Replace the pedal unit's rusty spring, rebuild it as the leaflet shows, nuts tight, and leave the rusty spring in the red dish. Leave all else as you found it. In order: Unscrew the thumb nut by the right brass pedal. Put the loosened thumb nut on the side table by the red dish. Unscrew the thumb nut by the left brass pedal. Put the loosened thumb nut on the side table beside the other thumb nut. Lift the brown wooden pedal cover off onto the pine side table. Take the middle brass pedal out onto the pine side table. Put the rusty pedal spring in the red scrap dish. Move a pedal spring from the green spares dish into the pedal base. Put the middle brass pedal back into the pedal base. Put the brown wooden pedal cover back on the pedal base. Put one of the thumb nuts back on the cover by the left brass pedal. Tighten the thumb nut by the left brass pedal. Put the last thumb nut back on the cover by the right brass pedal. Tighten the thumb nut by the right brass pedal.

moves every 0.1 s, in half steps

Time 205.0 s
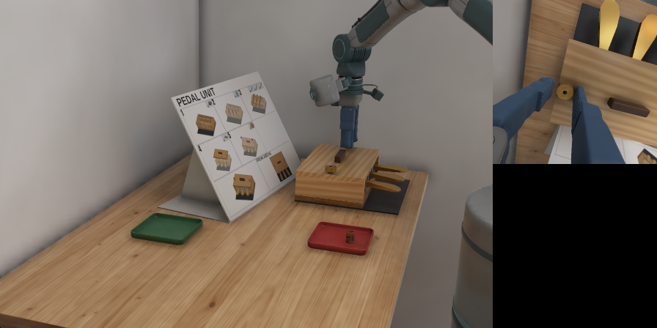C518 R569619673501600500476501403036e603510596

R518496496498384500500
R518496500498384500500
R516496503498384498500
R515498507498384498500
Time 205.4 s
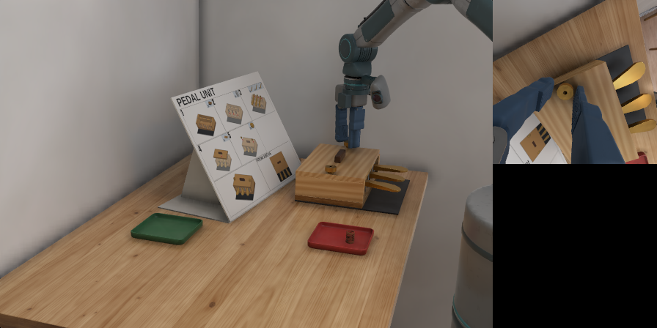C518 R572619673501600500549500413036e605509596

R513498511498384500500
R509498513498392500500
R501500508500424498500
R496502504500462498500
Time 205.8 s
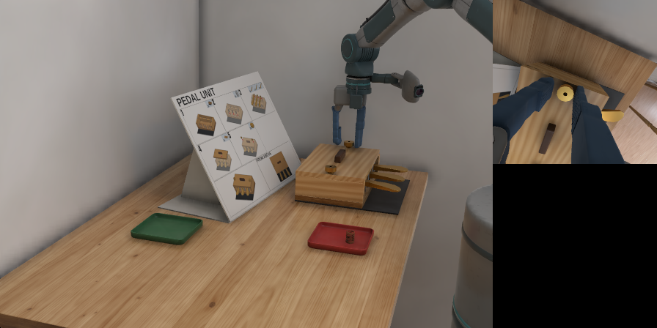C518 R574620676501600500598498479036e606512598

R496500498500486500500
hold
hold
R500496498502502500485
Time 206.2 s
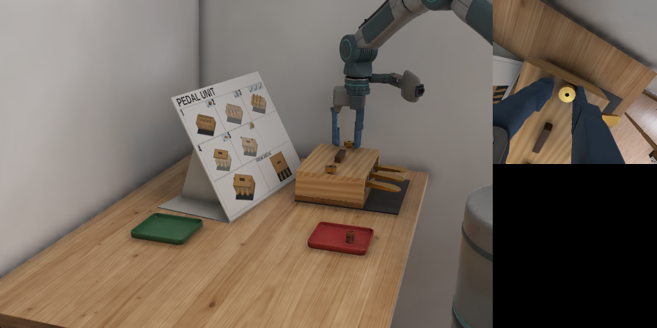C518 R574620676502600499599498486036e605512598

hold
hold
hold
hold
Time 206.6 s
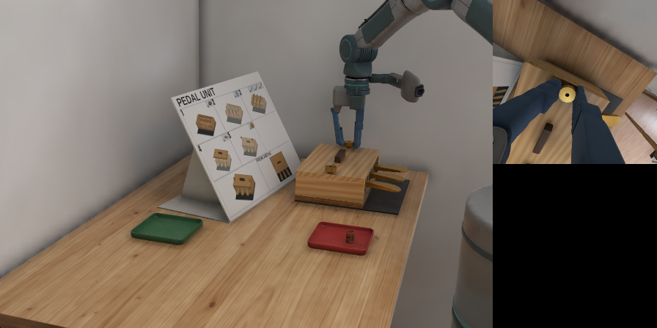C518 R573620676502600500599498485024e605512598

hold
R500496496500504500496
R499496494500528500500
R499496492502556500500
